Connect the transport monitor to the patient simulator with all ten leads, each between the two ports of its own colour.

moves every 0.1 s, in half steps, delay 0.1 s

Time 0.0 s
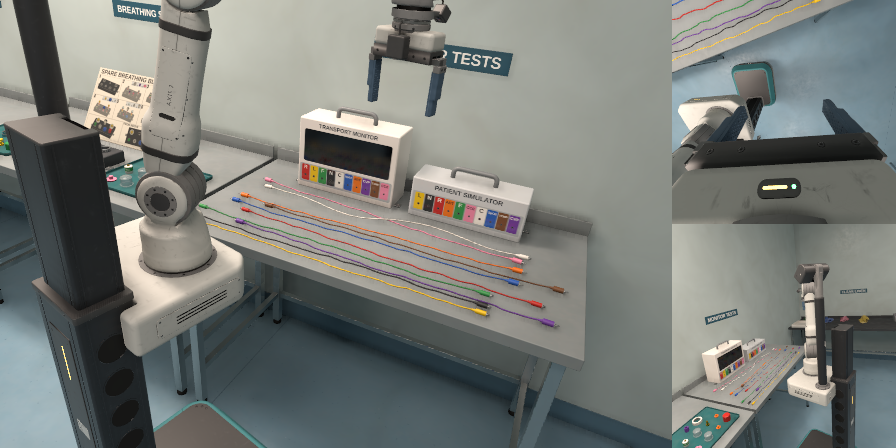C528 R532555468501600500579499438110e440510477

hold
B500500498
B500500492
B500500482
B500500470
R499500498 B500500458
B500500447
R499500498 B500500436
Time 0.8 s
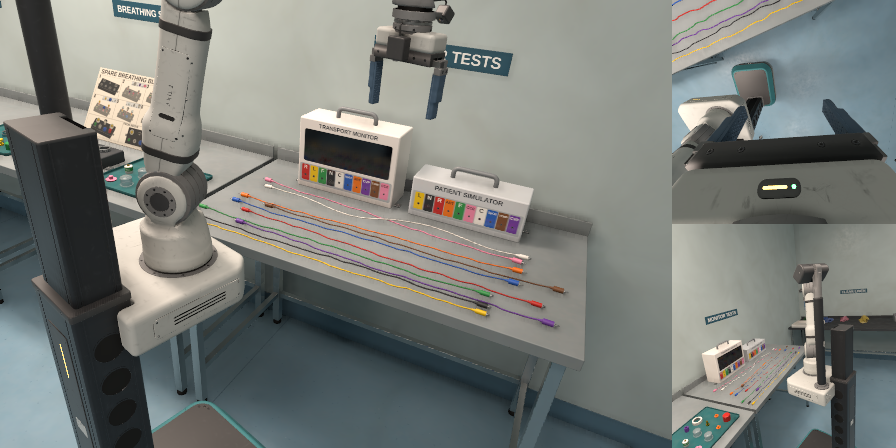C528 R532555463501600500576499435110e441510476

B501500426
R501500497 B501500417
B500500409
B500499400
B501499393
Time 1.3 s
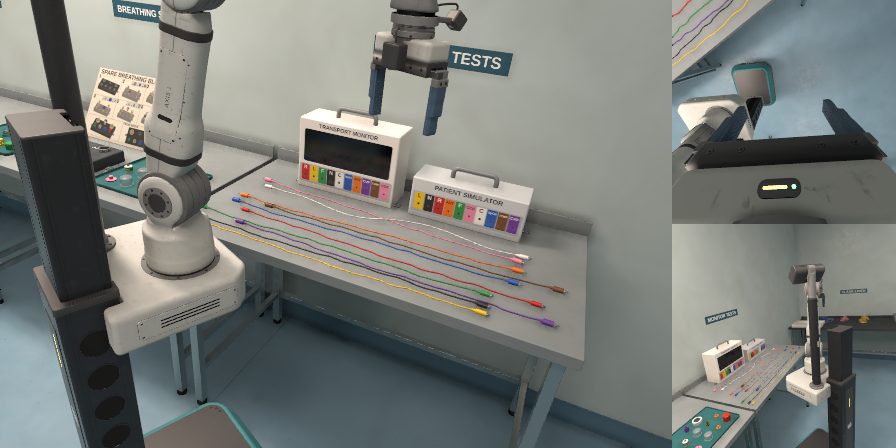C528 R528554441501600500562499422110e442510471

R502502499500502500500 B501499388
B500500382
B500498381
R499500498 B501497382
B500498381
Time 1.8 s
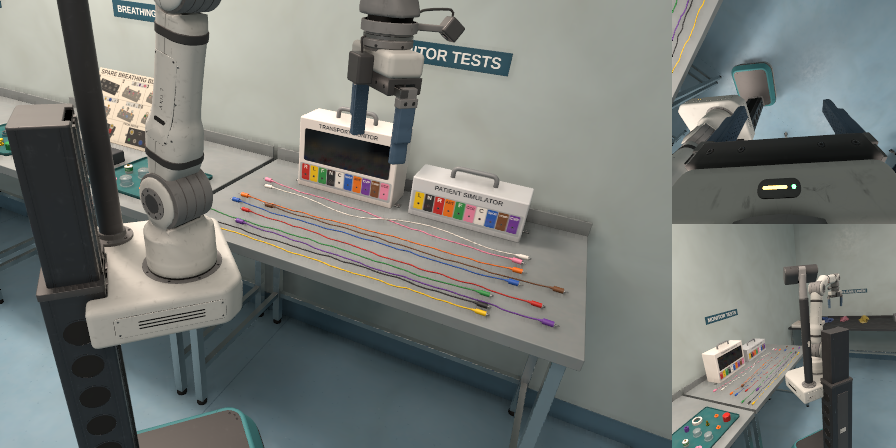C528 R516554409501600499536499407110e442510463

B498499381
B500496385
B501494391
R510506492 B499499401
B498498406
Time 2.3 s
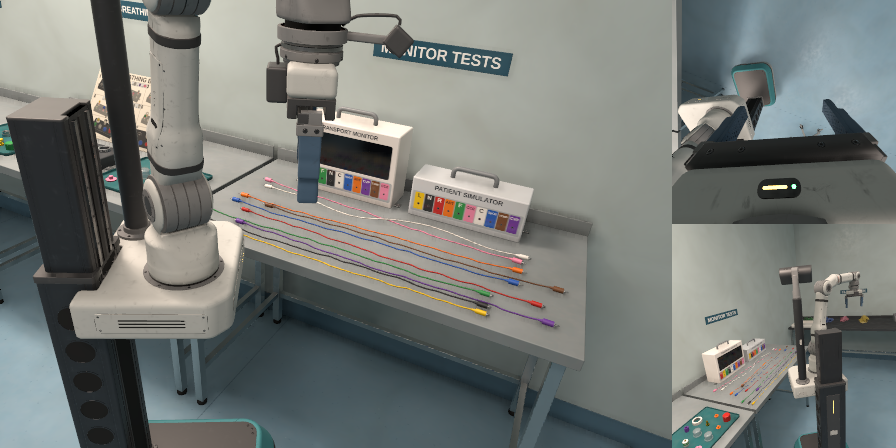C528 R494555378500600500505500400110e439510454

B502494417
B499496426
R501502502 B497499434
R491490518 B498496442
R505502496500498500500 B499495451
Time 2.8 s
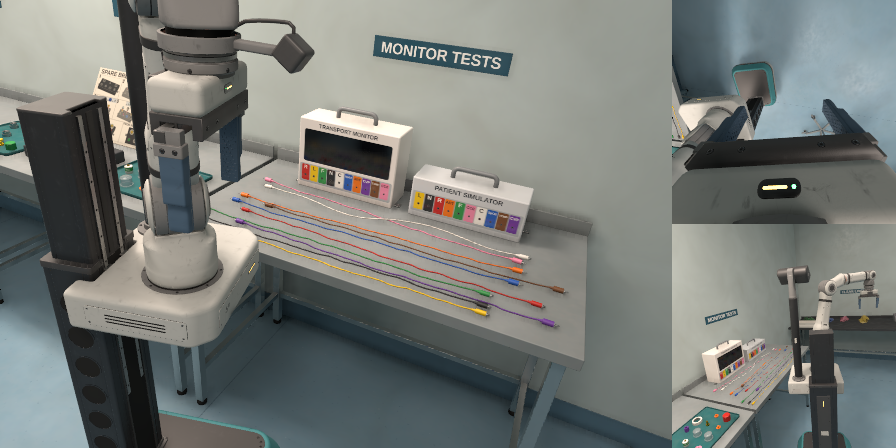C528 R469554364500600499481499402110e435510449

B498497460
B497497468
B498496478
R503502495 B502496486
R504502499 B510496491
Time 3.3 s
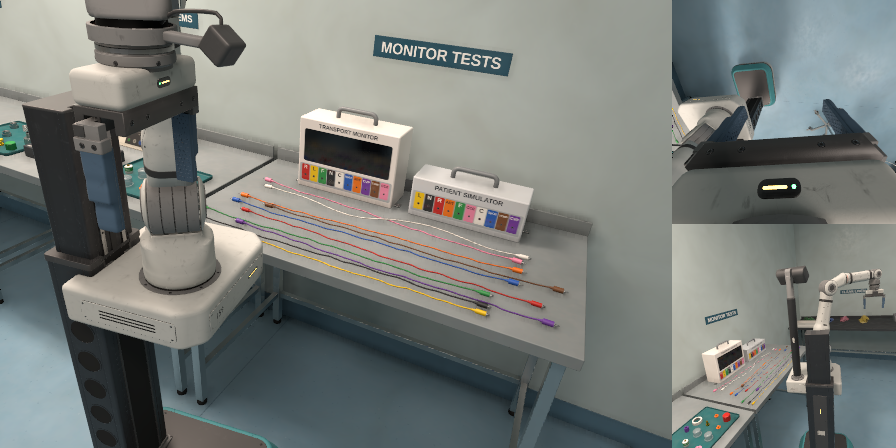C528 R459554359500600499472499404110e433510447

B520496496
B530497503
B538498510
B543499511
B545499511
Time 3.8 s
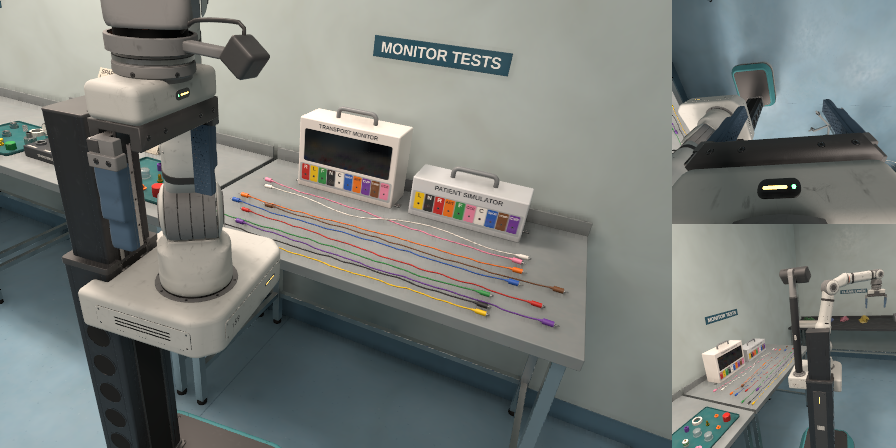C528 R468555353501600499469499405110e445510442

B544500510
B541500510
B536500510
B528500510
B518500510
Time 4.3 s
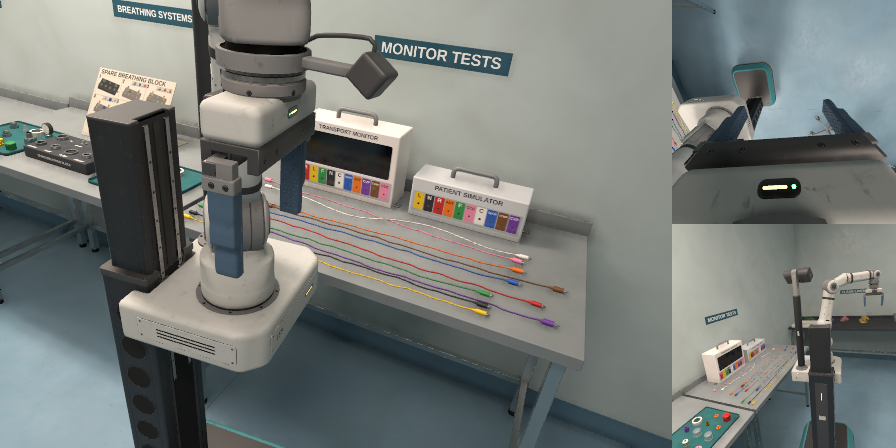C528 R490555346500600499469499405110e466510435

B507500511
B502501514
B501501517
B502501523
R504500501 B503501532
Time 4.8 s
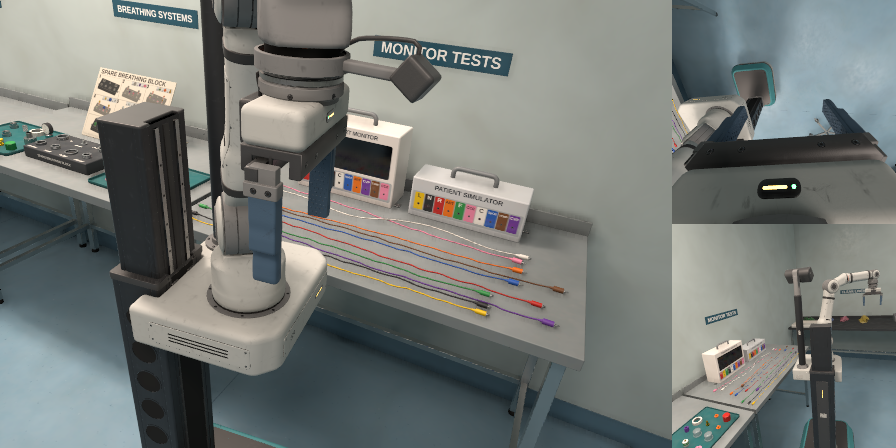C528 R496554345500600499471499404110e471510433

B504501542
R502500499 B505501551
B507502561
R503500501 B508502570
B508501577
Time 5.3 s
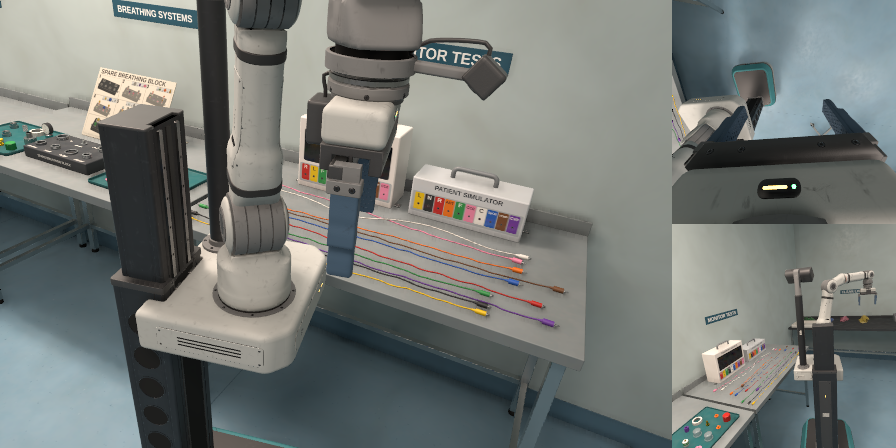C528 R510555350500600499481499402110e476510435

B509502585
R500500500 B510503592
B511502599
B510502606
B512504611
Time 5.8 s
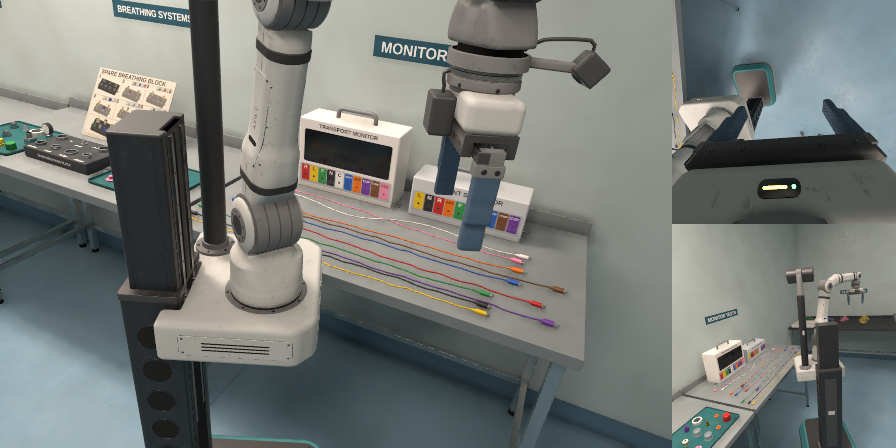C528 R537555364500600499503499400110e485510440

B512504612
B511502612
B511503613
B514508609
R506498519498498501500 B512504606
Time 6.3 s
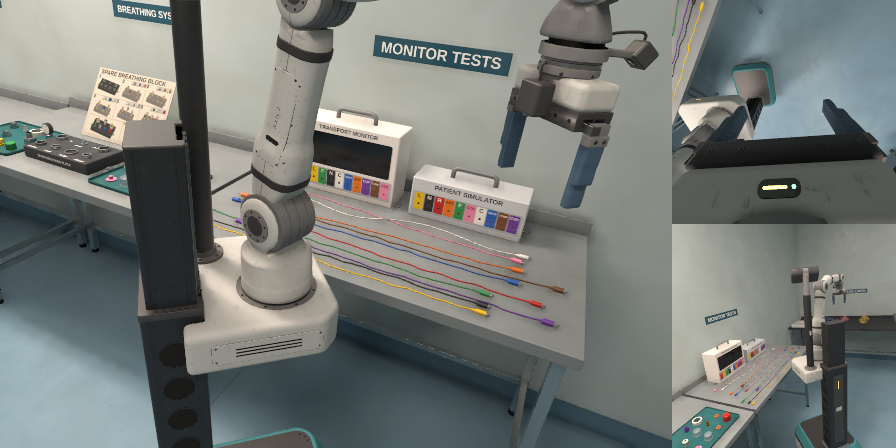C528 R567555393501600500535500406110e494510450

B510502606
B514508598
B514509587
R500498513 B510502576
B509505579
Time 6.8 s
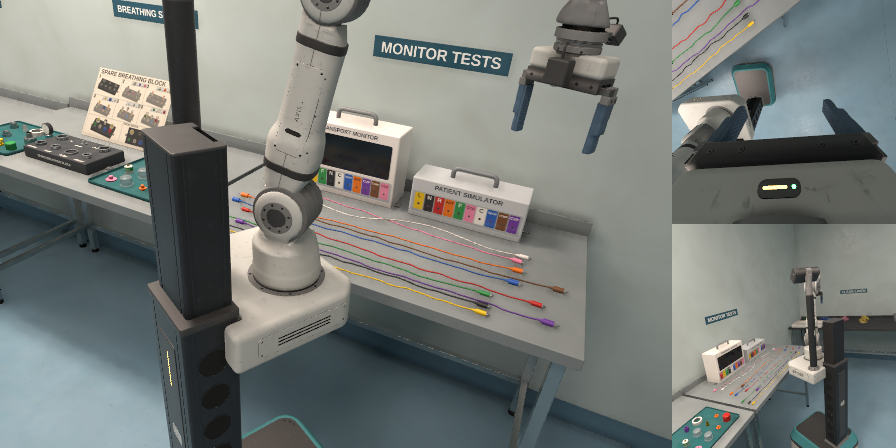C528 R588554440501600499565498424110e500510463

B509509570
B506506568
B505506571
B505510563
B504510557
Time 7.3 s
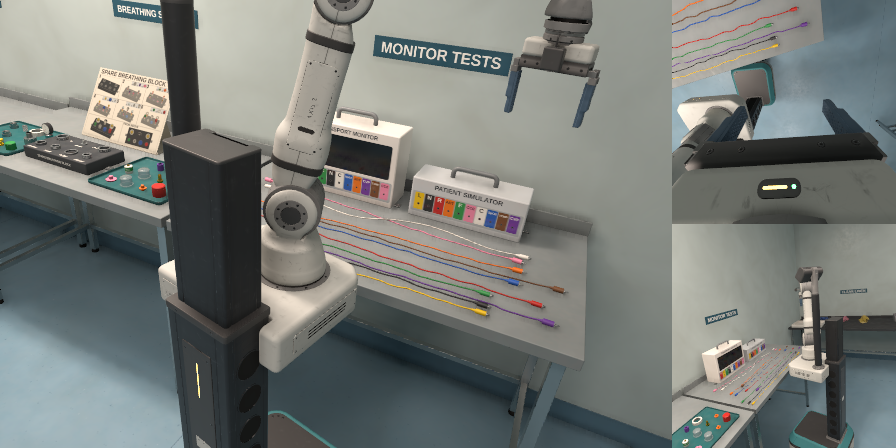C528 R596555468501600500582500443110e504510474

B503508554
R505502484 B504510549
B503511539
B501510532
B501510528
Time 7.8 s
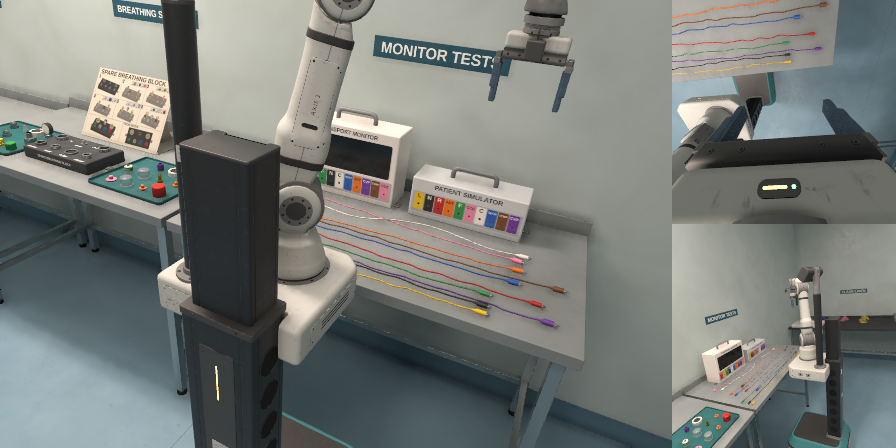C528 R594555493501600500590499457110e503510481

R503500495 B501511519
R498500507500502500500
R501500496
hold
hold
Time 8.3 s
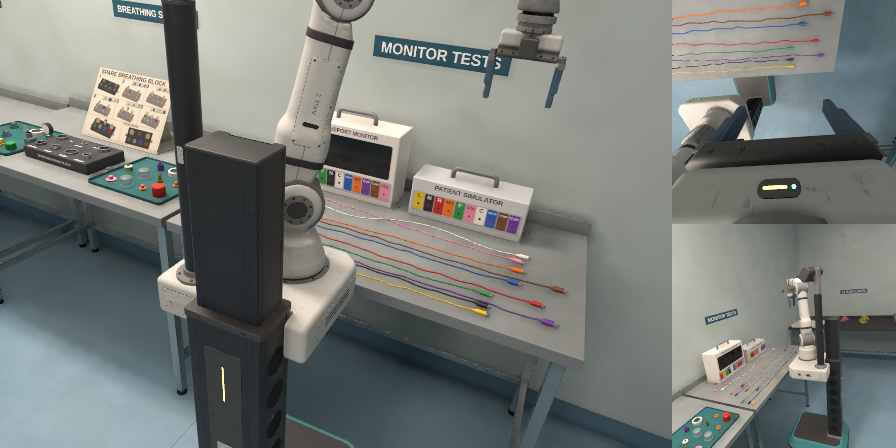C528 R594555497501600500592499460110e503510482

hold
hold
hold
hold
hold
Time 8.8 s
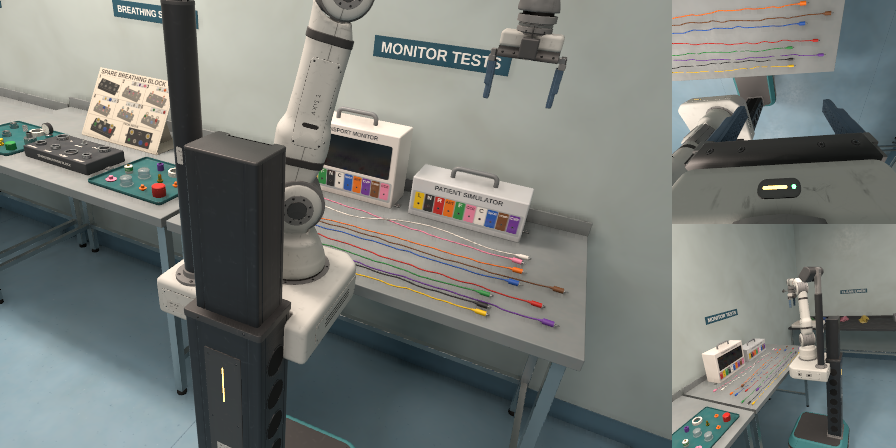C528 R594555497501600500592499460110e503510482

hold
B500500500
R500506500e500508500
R500518500e500518500
R500530500e500530500
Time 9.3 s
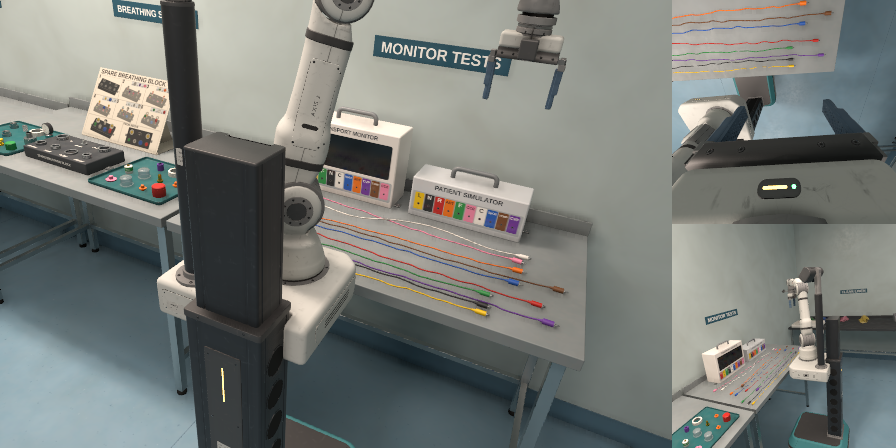C528 R594556497501600500592499460110e503510482

R500538500e500538500
R500546500e500542500
R500552500e498542501
R500548500e498542501
R500540500e500542500
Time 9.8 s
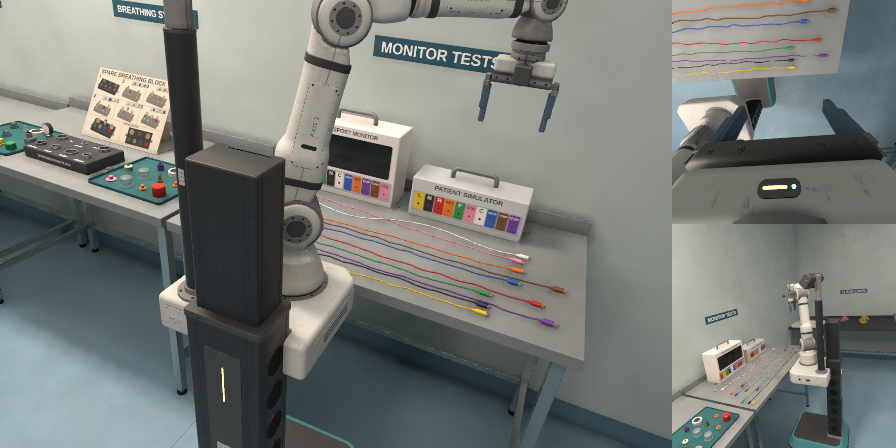C528 R594568497501600500592499460110e503520482

R500538500e500542500
R500542500e500542500
R500544500e500542500
R500542500e500542500
R500538500e500542500
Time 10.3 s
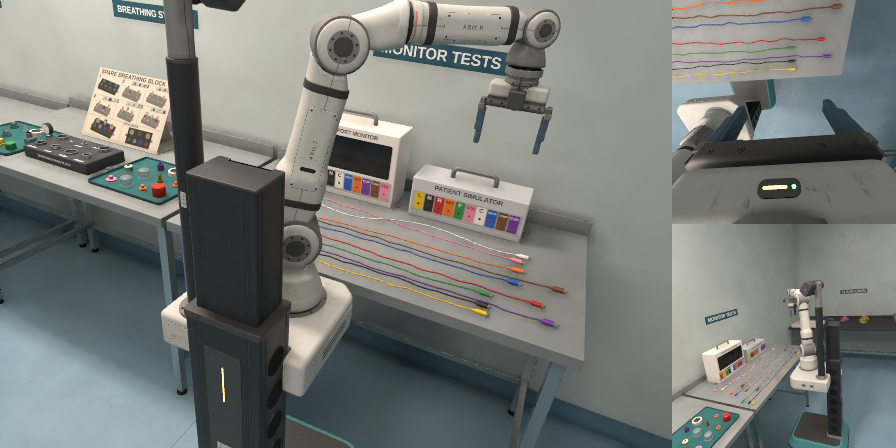C528 R594580497501600500592499460110e503532482

R500538500e500542500
R500540500e500542500
R500542500e500542500
R500542500e500542500
R500542500e500542500
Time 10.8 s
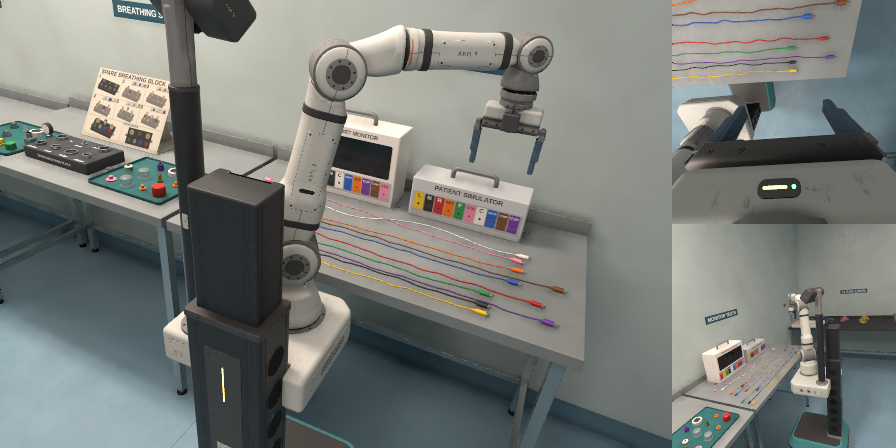C528 R594591497501600500592499460110e503543482

R500542500e500542500
R500540500e500542500
R500540500e500542500
R500536500e500542500
R500528500e500540500
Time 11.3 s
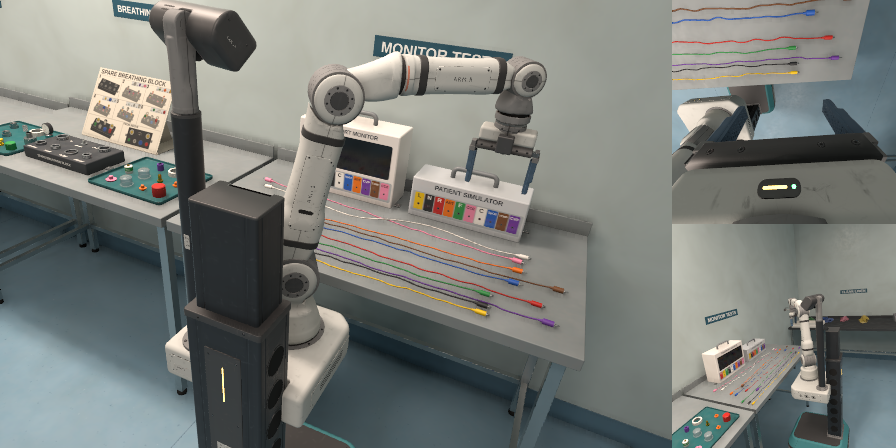C528 R594602497501600500592499460110e503555482

R500516500e500526500
Re500510500
R500502500
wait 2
R501502502500502500460
R509508514502510499460
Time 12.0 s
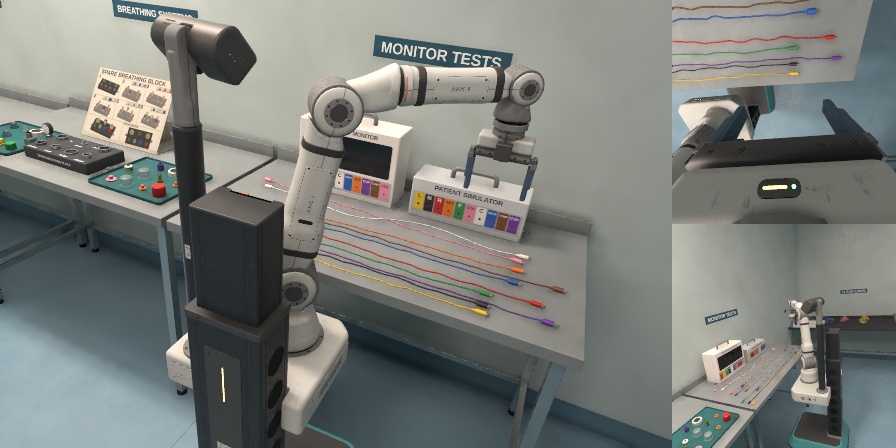C528 R594605497501600500592499460110e503560482

R520518527506518498460
R530526539508526497460
R533532544507532496460
R536536551507534496460
R538540553506536494460
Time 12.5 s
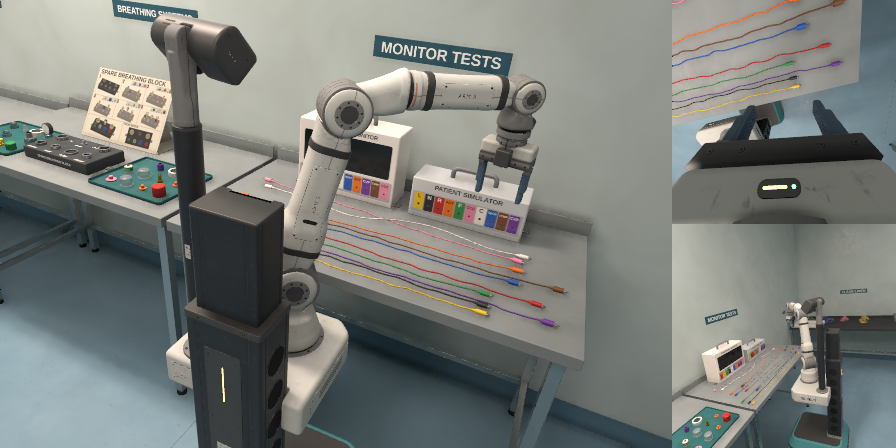C528 R600611506504600505581500441077e508561484

R540542550506536494460
R538542551506534494461
R538544551506534492500
R537544549506534492500
R537544547506534492500
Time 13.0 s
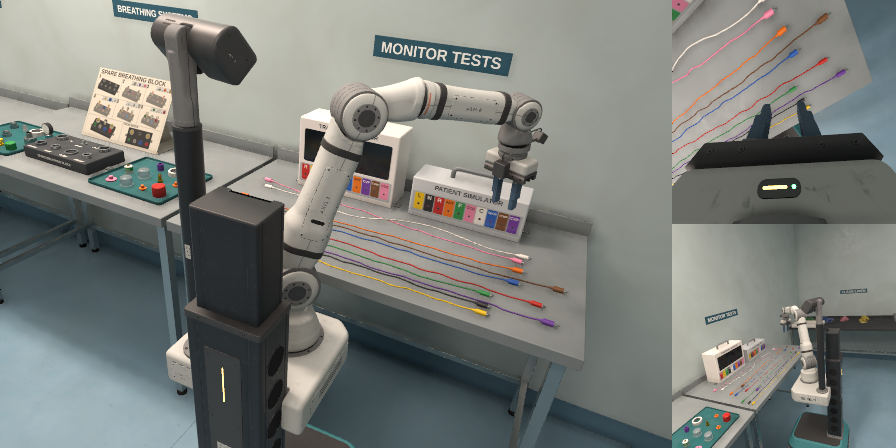C528 R611623520512599508557500418032e515564488

R538546546504534492500
R537546549503534491500
R537546547503534491500
R535546543503534491500
R537550542503534491500
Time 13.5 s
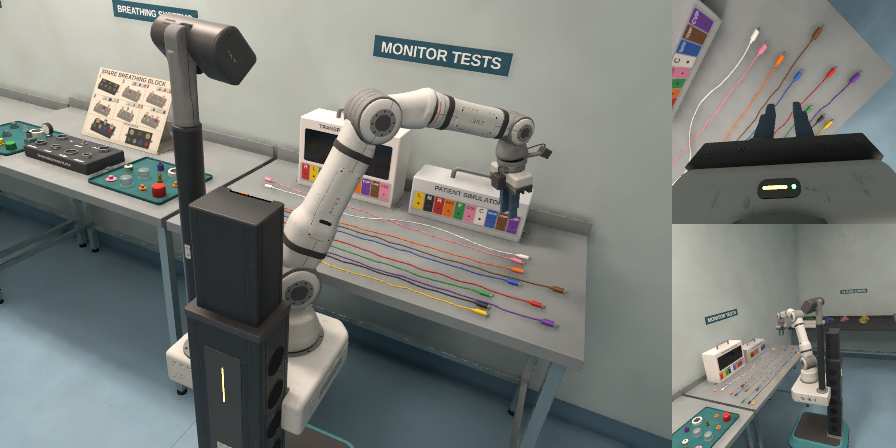C528 R621635533522597506528500404025e523567494

R535550543501534491500
R533548544501534491500
R535550541501534489500
R534552539499534490500
R532554540499534490500
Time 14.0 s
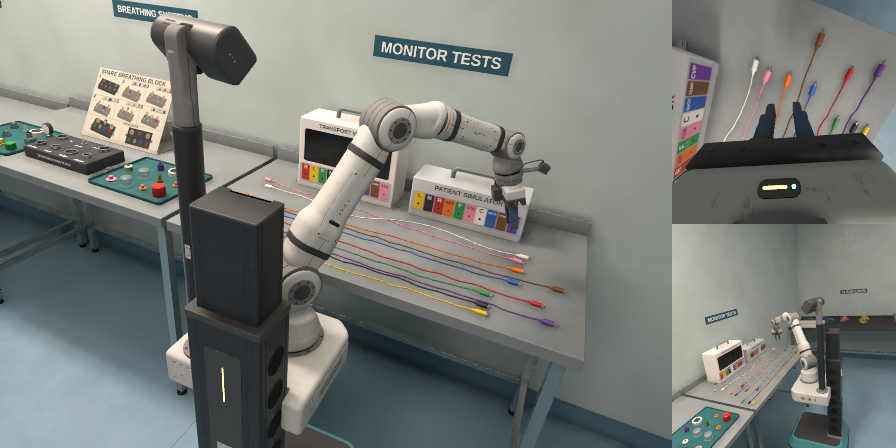C528 R631649544531595498495500400025e532573502

R532554538499536490500
R528556535499536490500
R528558533499534492500
R524556528497532492500
R520552521497528492500
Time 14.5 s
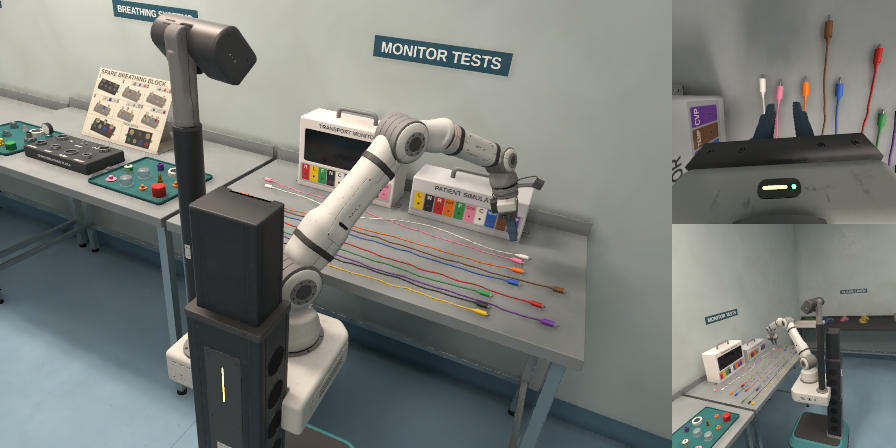C528 R639664554536592486463500407025e542584514

R511542513497522492500
R506532504499516496500
R503518501499508498500
R500506500
hold
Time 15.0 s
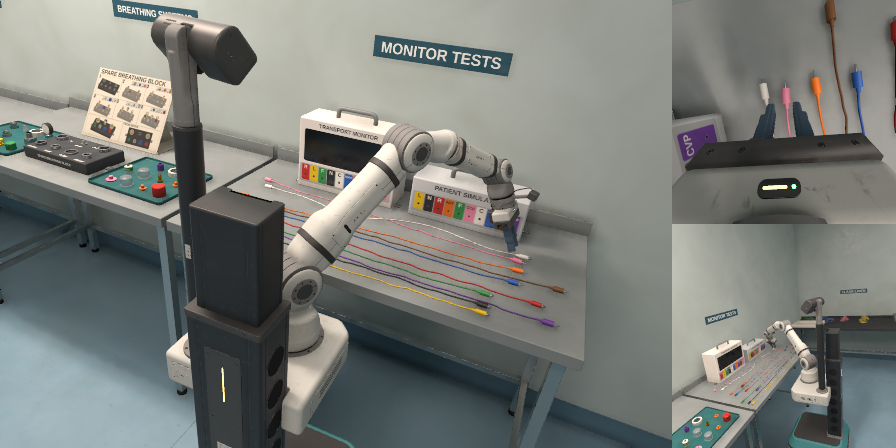C528 R641673557537591479449500414025e547591520

hold
R503514495
R504528492500502500500
R506534492
R506528494
